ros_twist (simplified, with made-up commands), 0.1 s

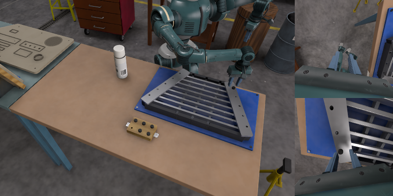R 528 -11 108, 0 -1 -100, -43 -91 1, 34. L 325 247 209, 0 0 -100, 38 -92 0, 28. Base. Camera 1034 -827 936, -58 30 -75, 47 89 0

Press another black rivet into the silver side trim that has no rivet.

right_twist: {linear: {x: -0.005, y: -0.183, z: 0.006}, angular: {x: -0.01, y: 0.09, z: 0.71}}
right_gripper: {position: 0.034}
left_twist: {linear: {x: 0.000, y: 0.000, z: 0.000}, angular: {x: 0.00, y: 0.00, z: 0.00}}
left_gripper: {position: 0.028}
cmd_vel: {linear: {x: 0.000, y: 0.000}, angular: {z: 0.00}}
